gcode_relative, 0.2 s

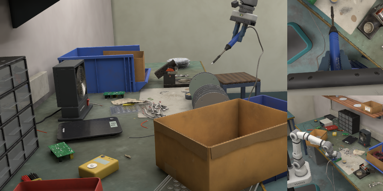R 435 -256 1006, 27 11 -96, 85 -49 19, 22. Camera 250 1390 1201, 36 -89 -27, -93 -36 -5

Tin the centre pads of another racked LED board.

G91 G1 X-15.4 Y24.5 Z-0.3 A2.2 B2.4 C4.2 S0.0
